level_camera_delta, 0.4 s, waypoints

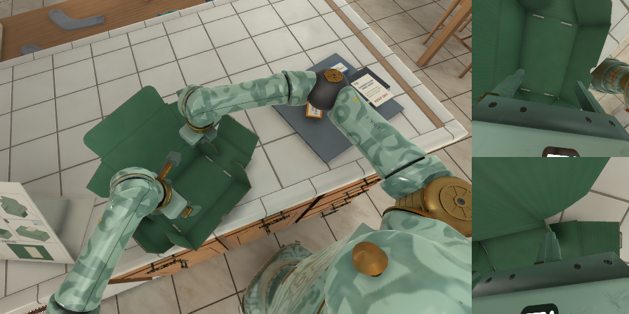R -135 631 356, -16 98 14, 66 0 75, 0. L -174 612 176, 14 96 24, 76 5 -65, 100. Base. Camera 1648, -5 91 42, 100 5 0

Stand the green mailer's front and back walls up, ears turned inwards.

R500503500500500500500 L458493411480499523500 B500500500
